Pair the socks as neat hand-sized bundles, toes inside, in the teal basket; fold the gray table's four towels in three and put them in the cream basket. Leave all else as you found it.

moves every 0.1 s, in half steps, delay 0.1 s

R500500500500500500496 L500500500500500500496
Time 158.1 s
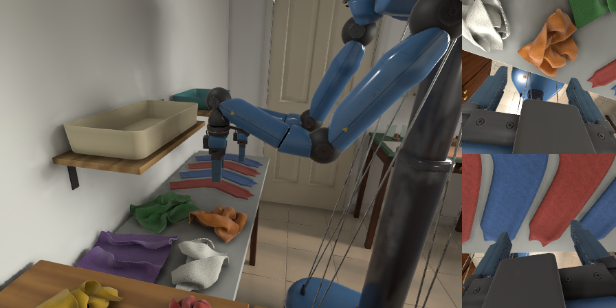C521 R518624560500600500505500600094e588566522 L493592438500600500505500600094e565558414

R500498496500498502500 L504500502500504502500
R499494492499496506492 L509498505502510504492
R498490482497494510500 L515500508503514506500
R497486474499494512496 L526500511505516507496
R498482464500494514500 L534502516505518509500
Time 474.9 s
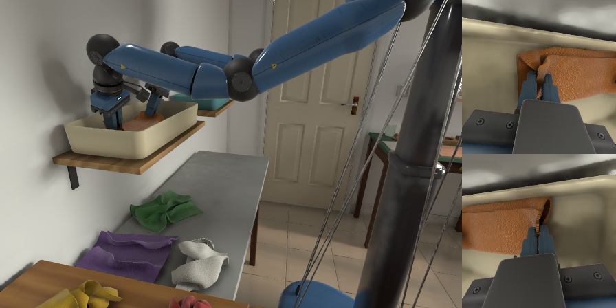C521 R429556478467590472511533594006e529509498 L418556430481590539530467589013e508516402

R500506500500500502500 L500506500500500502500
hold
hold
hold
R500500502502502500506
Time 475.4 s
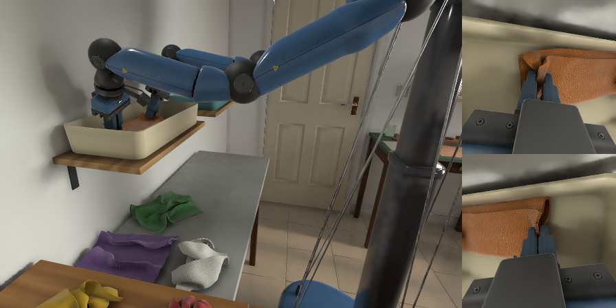C521 R429557478466590472511533594006e529510498 L418557430480590539531467589013e509516402

R500500504502502500517 L498500498498500500511
R500500504502500500500 L497500494
R503500506502500500530 L499498494496500500524
R503500508504502500500 L499498492
R503498510504502500515 L499498492496498500524
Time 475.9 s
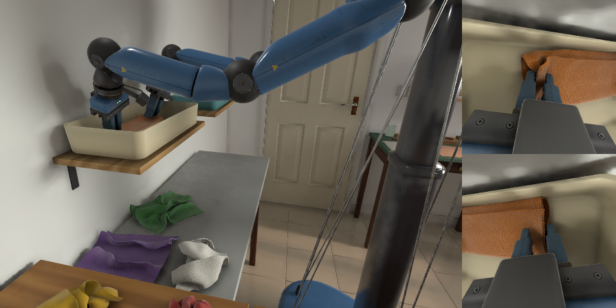C521 R430557480466591475512531594036e529510498 L418557429480591537531470590031e508516402

R503494512504500500500 L498496486496498502500
R506492515504500500504 L500492484496500502504
R506490515504502502500 L500488484496498502500
R508486513504502502500 L500484486497498504500
R509478511504502503500 L505480489497500504500
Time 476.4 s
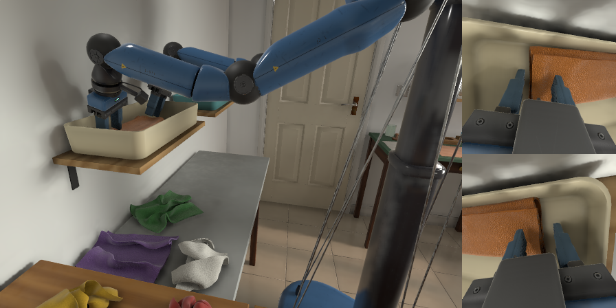C521 R431555483465591479513527595044e531513499 L417555425477591534530474592044e509517401

R511472507504502503500 L507472491499500506500
R514466502504500503500 L511466493499498506500
R516458502505500505500 L515460494499498506500
R520458502505502505500 L517458494499500506500
R522462499505502505500 L521460493499500506500
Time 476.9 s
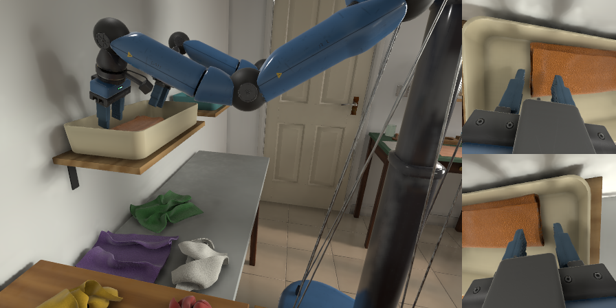C521 R436544485460590484513523596044e534518498 L421544422471590532531477592044e512521400

R526464499505500507500 L526464497499498508500
R532466500505500507500 L530466498499498510500
R536466500505502509500 L536468500499498510500
R538470497505502509500 L538468499499498510500
R532478498505502507500 L532476500499500508500
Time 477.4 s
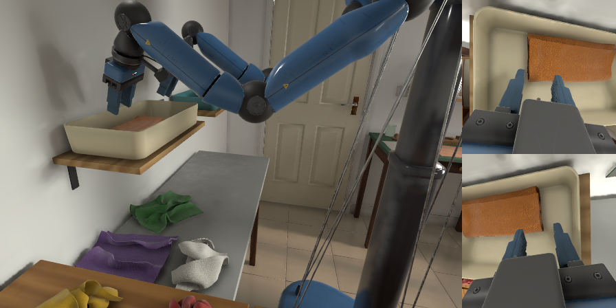C521 R445535484452587489512519597044e539526496 L430535422461587531531481593044e518529400

R522484499503500506500 L522484501499500506500
R510492499 L510494501
L502498500
hold
hold
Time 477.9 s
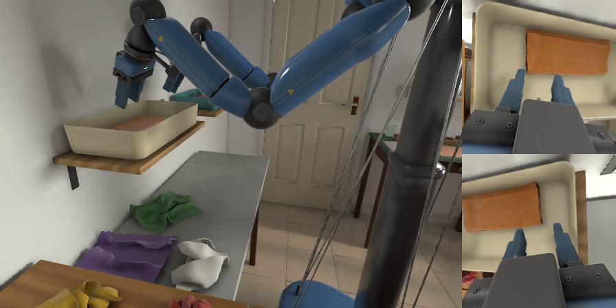C521 R447534484451586489512519597044e541528496 L432534422460586530531482593044e520531401

R512498499502502504500 L510498501500500504500
R526496495505502507500 L526496499501500510500
R543496491505500511500 L544496497501498512500
R557494489506502513500 L560494497501498512500
R569496488505502511500 L570496498502500514500
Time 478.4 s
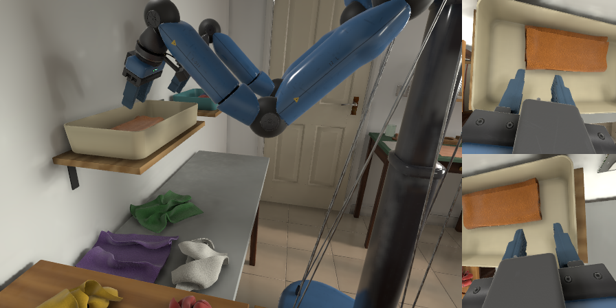C521 R455533483444582493512516598044e549536494 L441533421453583530532484593044e527539400

R573496485503500512500 L576496497500500514500
R571498485503502512500 L574498497499498512500
R571500483505502507500 L572500499501498508500
R573504483505502505500 L576504499501500506500
R576510483505502505500 L580510498499500506500
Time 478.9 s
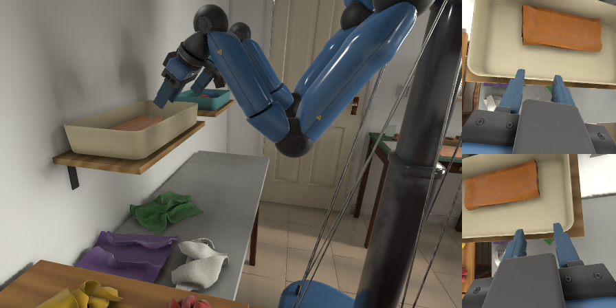C521 R475533478436577497511513598044e564547491 L462533421443577530532487594044e544550400

R578518482503502506500 L582518498499498506500
R576524483502502504500 L578524499499498506500
R561528487504502503500 L563528500498498504500
R539532491 L545532505
R521544493502502496500 L525544505498500496500
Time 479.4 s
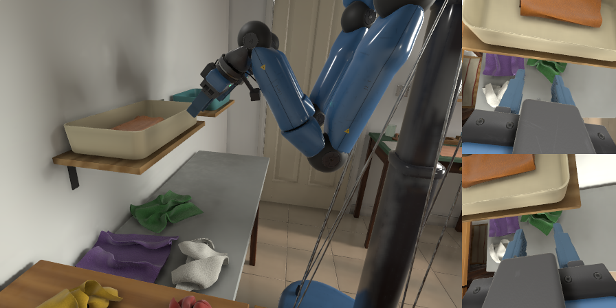C521 R493539474433574501513511599044e582556492 L481539421439574528531490594044e565559399

R507556493499502488500 L509558507497498490500
R501568492498502484500 L505568507494498487500
R503574494498502484500 L507574505494498485500
R505572491498500484500 L508572503494498485500
R507566493498500484500 L510566503494498485500
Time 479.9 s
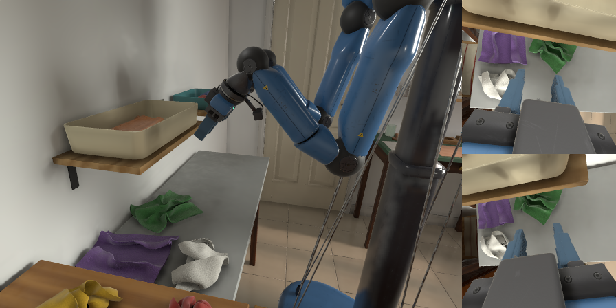C521 R494558472443582501515510598044e587558493 L483558422448582523528491595044e574560399

R505550493499502488500 L506550503497500488500
R503534496499502492500 L504534502497500492500
R502516498500500496500 L502516500
R500504500 L500504500
hold
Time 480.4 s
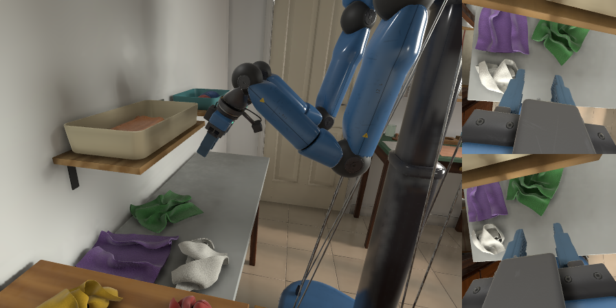C521 R495566471449586501517509598044e589558494 L484566422453586521527491596044e576561399

hold
hold
hold
R500502500 L500502500
R500510500e498510498 L500510500e498510500
R500522500e498524498 L500522500e496524500
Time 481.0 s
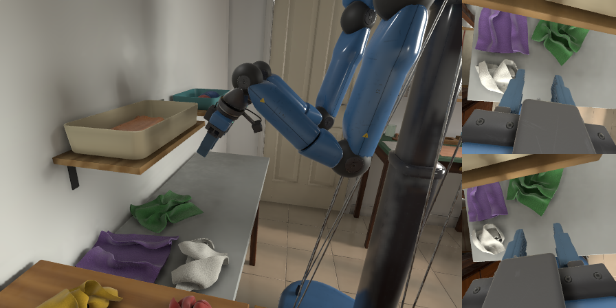C521 R495567471449586501517509598044e589559494 L484567422453586521527491596044e576561399

R500532500e498534498 L500532500e496536500
R500540500e500540500 L500540500e500540500
R500550500e504542502 L500550500e504542500
R500552500e504542502 L500552500e506542499
R500546500e502542500 L500546500e502540500
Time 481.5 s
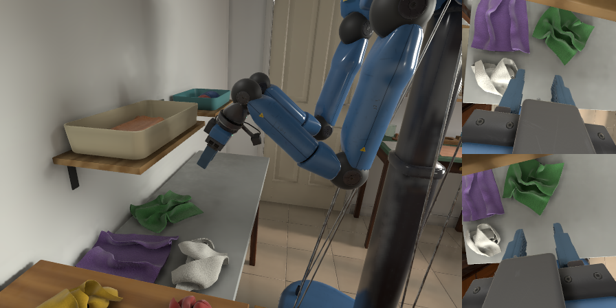C521 R495579471449586501517509598044e589570494 L484579422453586521527491596044e577572399

R502540500e500540500 L502540500e500540500
R502540500e500540500 L502538500e500540500
R500538500e498540498 L500538500e498540500
R500538500e498540498 L500538500e498540500
R500538500e498540498 L500540500e498540500
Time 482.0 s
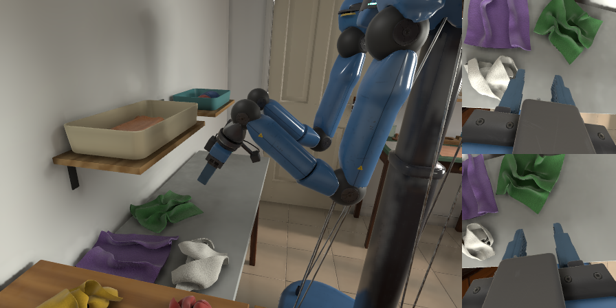C521 R495590471449586501517509598044e589581494 L484589422453586521527491596044e577584398

R500540500e498540500 L500540500e500540500
R500538500e498540500 L500540500e500540500
R500540500e500540500 L502540500e500540500
R500540500e500540500 L502540500e500540500
R502540500e500540500 L500538500e498540500
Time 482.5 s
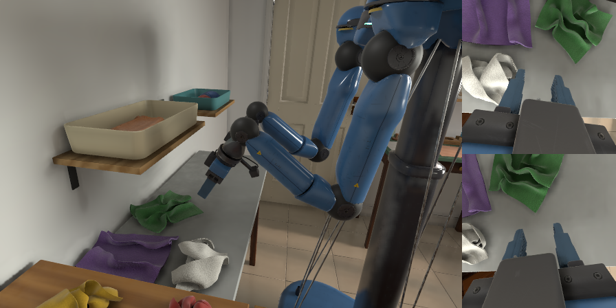C521 R495601471449586500517509598044e589593494 L484601422453586521527491596044e577595398

R502540500e500540500 L500538500e498540500
R500538500e498540498 L500538500e498540500
R500530500e494538499 L500532500e494540501
R500520500e492532497 L500522500e492532501
R500510500 Le494516501
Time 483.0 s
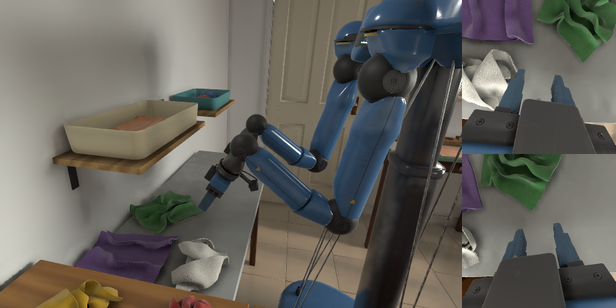C521 R495611471449586501517509598044e589603494 L484611422453586521527491596044e576606399

hold
hold
hold
hold
R498502500502498498500 L498502500496506500500
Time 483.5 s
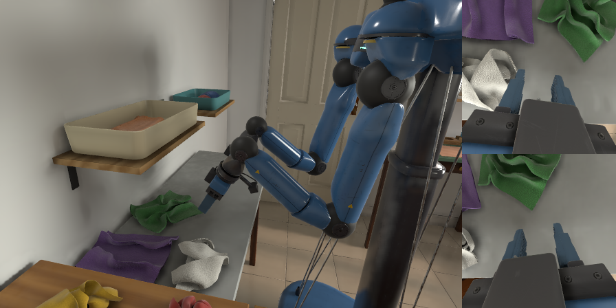C521 R495611471449586500517509598044e589604494 L484611422453586521527491596044e576606399

R496504500506494497500 L494504503492514503500
R494506499506492499500 L488506503491518505500
R494508497506490499500 L487508506489520505500
R492512497508490497500 L483508506485522506500
R488514497508488497500 L479510507485524506500
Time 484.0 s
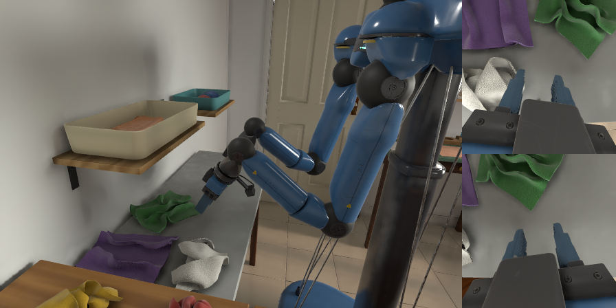C521 R493614471451587502510503599044e587603493 L481613424453586520544503590044e574606399

R485516496510488497500 L475512509485526508500
R483518496510488497500 L471514510483528508500
R483520496510486497500 L471516510483528508500
R484518498510486497500 L471514510483528508500
R483518496510486497500 L471514510483528508500
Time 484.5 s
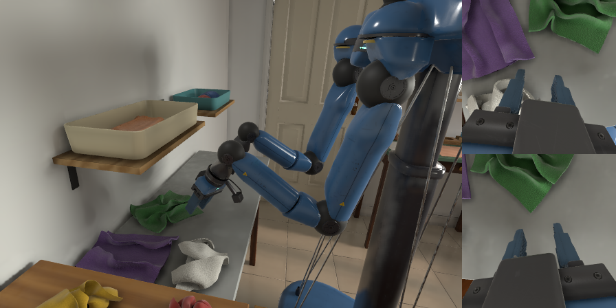C521 R489618470453588504498495600044e584602492 L473617426453586519563518576044e569605401

R483518496512486497500 L471516510483530508500
R483518496512484497500 L471516510483530508500
R483516496510484497500 L473514509483528508500
R485516496509486495500 L477514509483528506500
R487514495509488493500 L479512509484528504500
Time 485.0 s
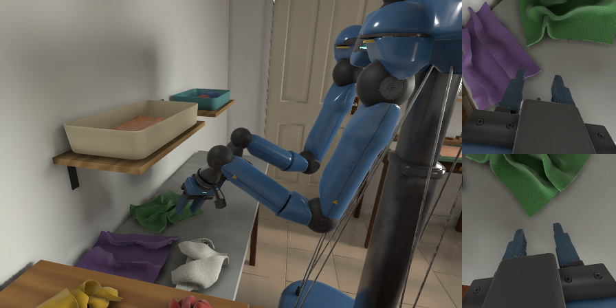C521 R484624469456590506482484597044e580600490 L465621429452586518580535548044e564604402

R489512493509486491500 L479514509486530502500
R489512493509486489500 L479514507488530499497
R487512494508486487500 L479514507488532499500
R487512494508484487500 L481516506486532500500
R487510494508484487500 L481516506486532500500
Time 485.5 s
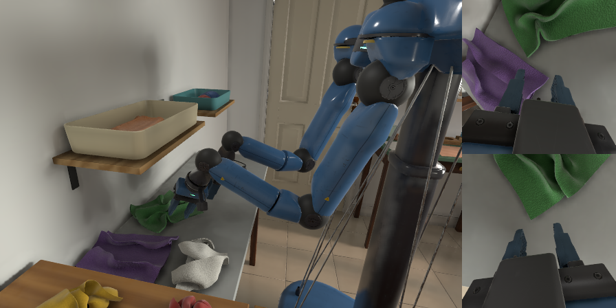C521 R481627467464593508469479593044e573597488 L459625431457588520590539520044e557602403

R489510493510484487500 L481514508486532500500
R489512493510484487500 L481516506486532500500
R489512493509484489500 L481516506486532500500
R487512495509486489500 L481516506486530500500
R490512497508486487500 L481516506488528501500
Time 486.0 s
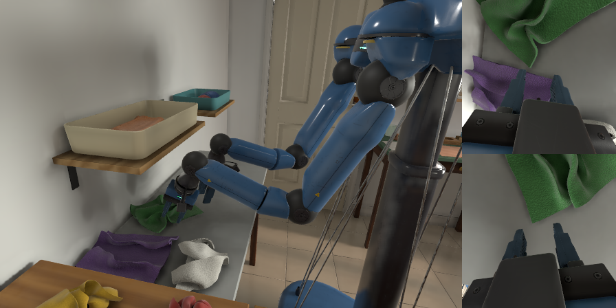C521 R478631465474596512452476584044e565592485 L454630433464591520591539486041e550598405

R490512497509486489500 L481516506488528501500
R490514499507488489500 L481518506488524499500
R490520499499492490500 L479520507489516489500
R488522501491496491500 L479524507490508481500
R488526501489498489500 L477524509489502477500
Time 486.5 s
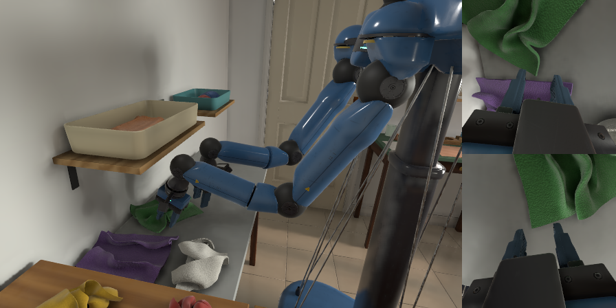C521 R474636465484598512441480578044e558588484 L447636435474595516588530463041e539592408

R490526499487500490500 L479524509491500477500
R494522501489500493500 L484518504494498481500
R496514500491500495500 L490512501495498489500
R500508498 L496504500497500494500
hold
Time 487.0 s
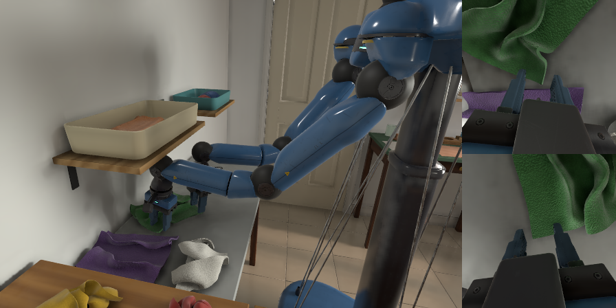C521 R472641465491600504440491579044e554585485 L443641436489599510591514462041e527583411

hold
R500498500
hold
R500504500 L500504500498500498500
R500510500500500498500 L500510500496500497500
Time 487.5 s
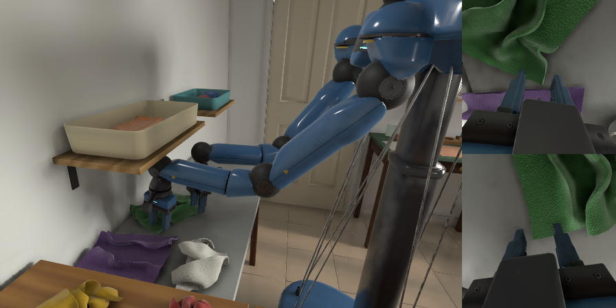C521 R472642465491600504440491579044e554585485 L443642436490599509591512462041e527583411

R500514500500500496500 L498516500495500495500
R500516500498500496500 L498518500495500493500
R500516500 L498516500495500493500
R500512502498500498500 L498512500495500495500
R500504500500500498500
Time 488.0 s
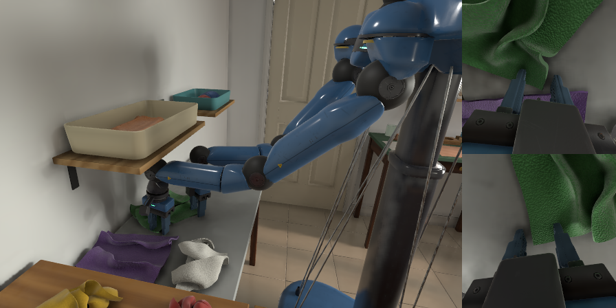C521 R472646465494600502439494579044e553584485 L443645436496600505592505461041e522577413

R502502500
L502504500
hold
R500502500500500500489 L502504500500500498489
R498502502 L500504500
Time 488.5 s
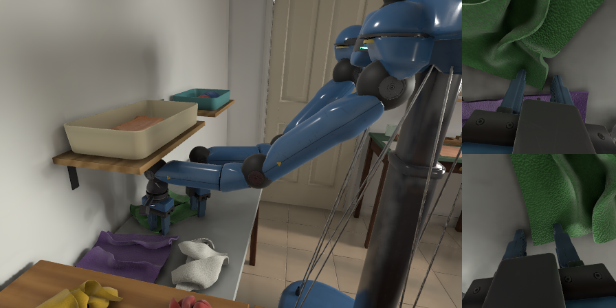C521 R472646465494600503439494579044e553583485 L443646436496600505592505461041e522577413

R497502504498500498478 L498504502500500500479
R495502507 L494504503
R493502509498500498476 L490504503500500498473
R493502509 L492504503
R493504509500500498495 L494504503500500500495
